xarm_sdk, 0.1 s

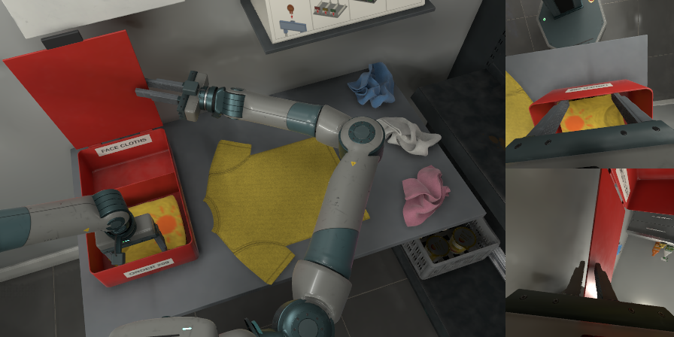R 797 -197 318, 66 75 6, -74 66 -11, 24. L 458 -5 101, 0 0 -100, 20 98 0, 103. Base. Camera -69 -107 1126, 50 -22 -83, -48 -87 -6
right.set_servo_cartesian([797.2, -197.4, 318.3, -60.4, 82.8, -12.2])
right.set_gripper_position(160)
left.set_servo_cartesian([457.7, -5.2, 101.3, -180.0, 0.2, 168.6])
left.set_gripper_position(683)
base.move(0.0, 0.0, 0.0)

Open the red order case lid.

right.set_servo_cartesian([787.0, -194.3, 318.7, -62.6, 84.2, -14.3])
right.set_gripper_position(159)
left.set_servo_cartesian([439.0, -1.3, 98.5, -180.1, -0.2, 168.3])
